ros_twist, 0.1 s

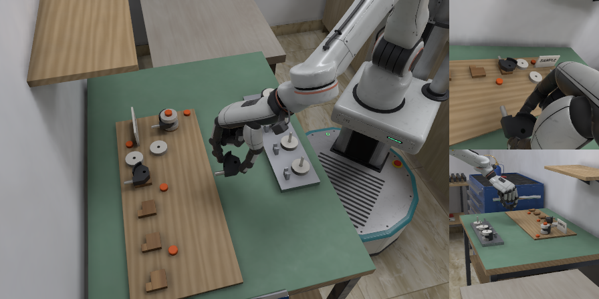R 654 -209 122, 23 1 -97, 7 -100 1, 24, tips 22 36 176, 22 97 178, 9 64 89, -14 61 79, -31 60 72. Base. Camera 1125 85 827, -53 -36 -77, -55 84 -1

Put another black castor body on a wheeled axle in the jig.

twist: {linear: {x: -0.174, y: 0.152, z: 0.002}, angular: {x: 0.00, y: 0.00, z: 0.00}}
gripper: {position: 0.008}
thumb: {thumb_x: 0.000, thumb_y: 0.000, thumb_z: 0.000}
index: {index_x: 0.000, index_y: 0.000, index_z: 0.000}
middle: {middle_x: 0.000, middle_y: 0.000, middle_z: 0.000}
ring: {ring_x: 0.000, ring_y: 0.000, ring_z: 0.000}
little: {little_x: 0.000, little_y: 0.000, little_z: 0.000}
cmd_vel: {linear: {x: 0.000, y: 0.000}, angular: {z: 0.00}}
